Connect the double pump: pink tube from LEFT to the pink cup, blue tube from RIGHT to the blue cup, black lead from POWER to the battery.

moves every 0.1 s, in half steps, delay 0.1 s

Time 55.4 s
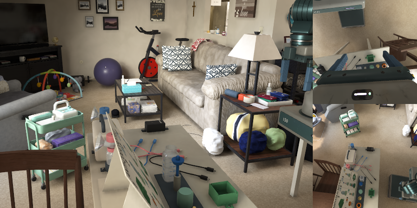C518 R612558476500600500519500402110e670469535

hold
B504500500
B514500500
B529500500
B543500500
B553500500
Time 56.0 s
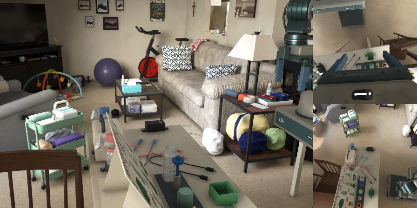C518 R604557475500600500519500402110e665469534

B559500500
B563500500
B563500500
B558500500
B550500501
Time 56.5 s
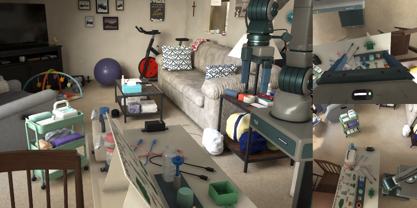C518 R573558469500600500519500402110e635469528

B538500501
B525500501
B511500500
hold
hold
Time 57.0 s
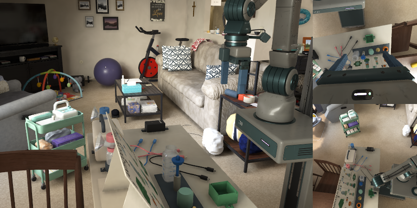C518 R559558466501600500519500402110e618469525

hold
hold
R495504526
R491510554
R484516588498500502500
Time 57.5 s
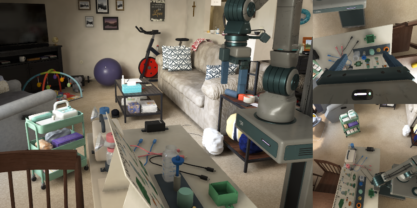C518 R559558470500600500519500402110e618469525

R478522608498498506500
R475526619498498508500
R473526623500498510500
R471528625500498512500
R469530623498496512500
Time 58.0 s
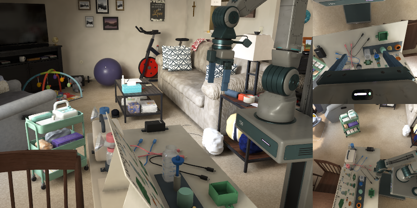C518 R553564498494600498520499402110e627469534

R465532623498496512500
R461534621498496514500
R457540619500498514500
R453544615500498514500
R446548611500498512500
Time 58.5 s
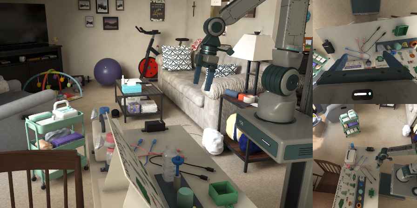C518 R543574530483598495523499403110e628469537

R440554605498498512500
R434560591500498512500
R430564577500498510500
R435562555502498508500
R443556533
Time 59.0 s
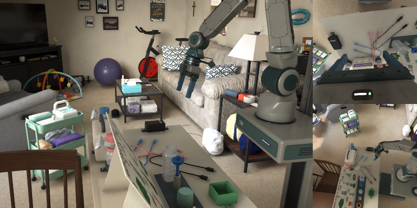C518 R527589553475596492525499403110e603471530

R460540511500500504500
R472526499
R486514498
hold
hold
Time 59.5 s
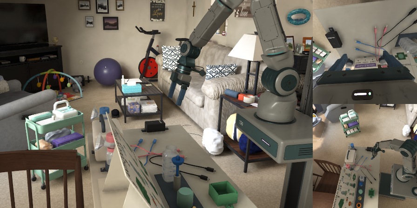C518 R520597556473596492526500403110e587476529

hold
hold
R482514496502514496460
R462532491502534494460
R442548485504556490460e421544434
R436556485506574490462e408564404
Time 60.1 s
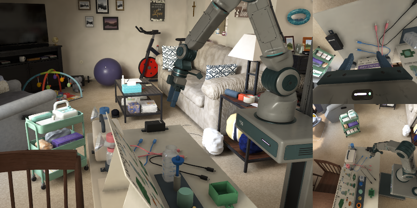C518 R515601555475597498510500400059e582478526

R434558483508584492500e409584380
R434558485510590496500e417602370
R436556489514592500500e427620368
R438554491516592504500e439636377
R438556497518590510500e446652391
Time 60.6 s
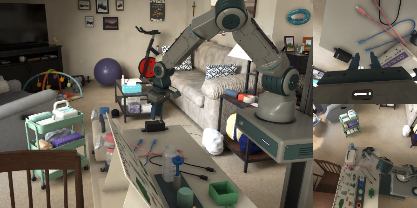C518 R498616551488597522437510423032e559501496

R440560503520590514500
R444566513522586518500
R452568521524578521500
R465564531520564518500
R477556538516548516500
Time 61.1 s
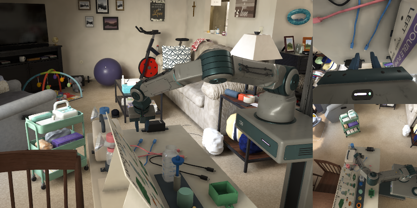C518 R483632554500589545401506489032e547542476

R489540536510528510500
R497526526
R500510514500502502500
hold
R500500500
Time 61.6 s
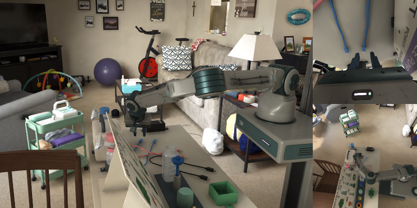C518 R481640560504587550400500507032e542556479

hold
R502502502
R504518508500498500500
R504538512500496500500
R504546510500496500500e496528504
R502540506
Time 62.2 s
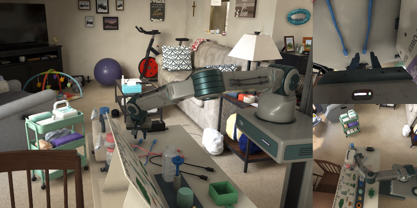C518 R482645562503587550400500505032e542558480

R500526502500498500500
R500518502
hold
hold
R500508500500500500468
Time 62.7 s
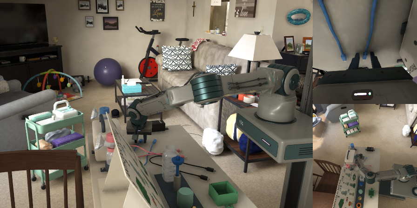C518 R482649562502587550400500504032e541562481

hold
hold
hold
R506496498
R516474494
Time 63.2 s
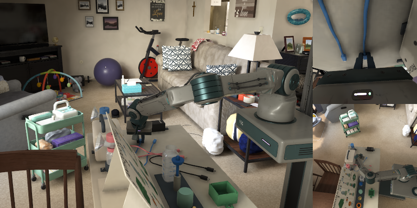C518 R482649562502586550400500504012e541562481

R542450487498510502500
R576440480494526504500
R600446478490544504500e533450463
R614454484490558502500e527458475
R618464483492568500500e522466480
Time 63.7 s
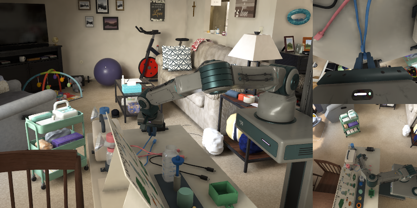C518 R499638558510589544403498526012e547551474

R619470471494574498500e522476478
R613480452496576496500e527490471
R605490438498574494500e529500467
R591506432500570492500e527512467
R576524430504562492500
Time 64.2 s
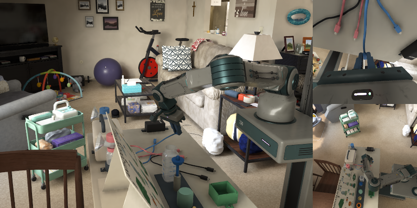C518 R528632547534590526438501579012e554545467

R553542437504550492500
R533554453504538492500
R517558474502528494500
R508554490502518496500
R504542498500510498500e488532508
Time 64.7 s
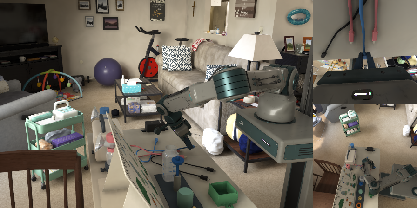C518 R538644535547587514471500596012e556553462

R502528500e494524504
R502516500
R502506500
hold
hold
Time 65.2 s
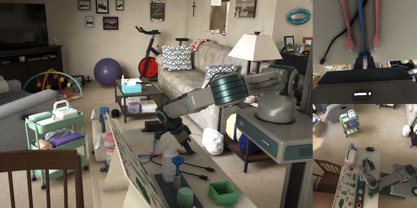C518 R539649535548587513474500596012e555558463

R502502500500500500520
hold
hold
hold
R500498504
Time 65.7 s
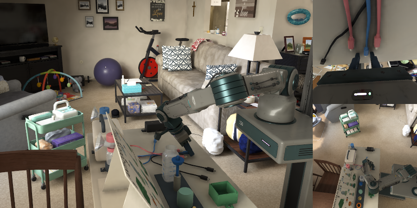C518 R539649535548587513474500596031e555558463

R496476504
R488446502
R468418497
R442408495500500504500e502454506
R414432500498498510500
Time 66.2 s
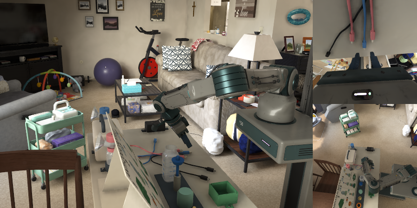C518 R534637535548587513474500596032e555551464

R404472506496496514500
R436520513496496514500
R478550516496496512500
R508550514e492524504
R516532510e498520498
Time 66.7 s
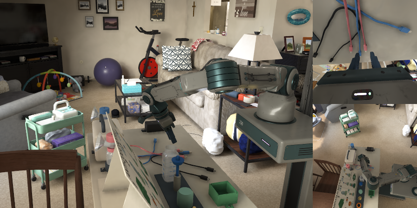C518 R519637537538592511471500596032e551549469

R512516504
hold
hold
hold
R506518500504500490488
R512536502506500482500
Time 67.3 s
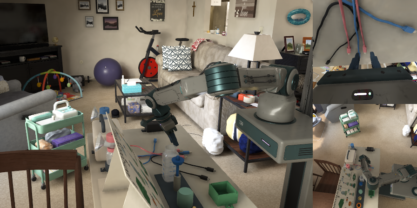C518 R521640538538592511471500596032e551551469

R510542502504500482500
R504536500502500490500
R502526500502500496500
R500518500
R500512500
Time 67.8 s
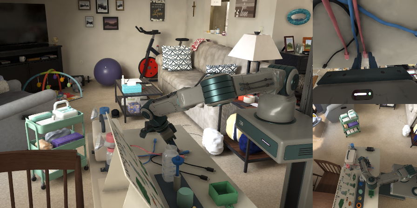C518 R523648538548587515471500596020e548560471

hold
hold
R496506498
R492500498
R492500498
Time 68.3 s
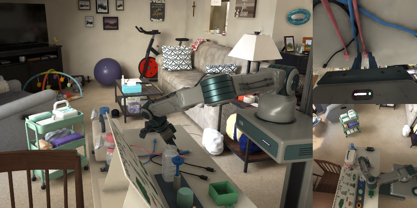C518 R523648538548586514471501596020e548560471

hold
hold
hold
hold
hold
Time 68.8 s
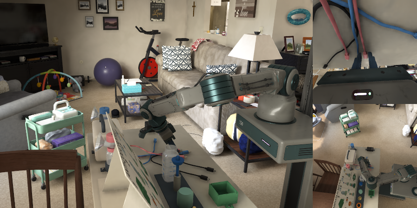C518 R522648538548587515471500596020e548560471

R498502500500500500480
hold
hold
hold
R498498500
